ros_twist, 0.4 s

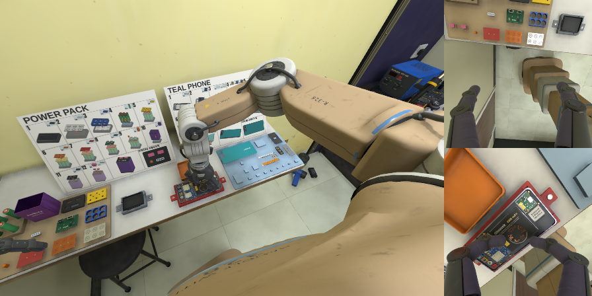R 388 -138 30, -1 0 -100, -81 -59 1, 36, tips 0 -26 130, 0 26 131. L 329 309 235, 0 0 -100, 0 -100 0, 126, tips 0 75 146, 0 -74 147. Base. Head -30 50. Camera 85 -38 619, 55 -33 -77, -51 -86 0

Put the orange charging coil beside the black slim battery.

right_twist: {linear: {x: 0.004, y: 0.000, z: 0.000}, angular: {x: 0.01, y: 0.00, z: 1.07}}
right_gripper: {position: 0.037}
right_thumb: {thumb_x: 0.000, thumb_y: -0.003, thumb_z: 0.000}
right_index: {index_x: 0.000, index_y: 0.003, index_z: 0.000}
left_twist: {linear: {x: 0.000, y: 0.000, z: 0.000}, angular: {x: 0.00, y: 0.00, z: 0.00}}
left_gripper: {position: 0.126}
left_thumb: {thumb_x: 0.000, thumb_y: 0.000, thumb_z: 0.000}
left_index: {index_x: 0.000, index_y: 0.000, index_z: 0.000}
cmd_vel: {linear: {x: 0.000, y: 0.000}, angular: {z: 0.000}}
head: {pan: 0.00, tilt: 0.00}
